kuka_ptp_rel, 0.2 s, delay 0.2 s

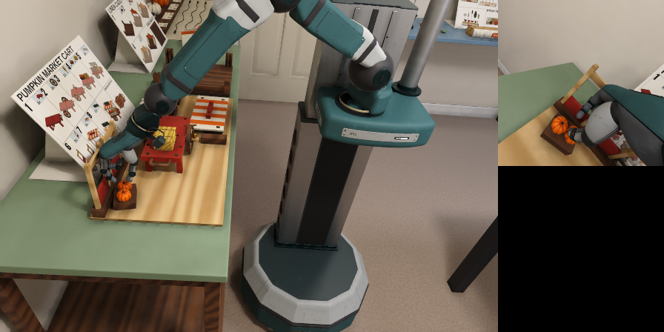R joints 72 49 89 4 6, 278 -625 890, 6 0 -100, 22 -97 1, 12, tips 16 28 124, 16 65 125, 6 43 73. Torso joints 657. Base. Camera 942 -330 1501, -77 3 -63, -2 100 8

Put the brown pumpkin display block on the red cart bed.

PTP_REL {A1 -0.01, A2 1.49, A3 -0.42, A4 -1.05, A5 0.01}
GRIP(15.9)
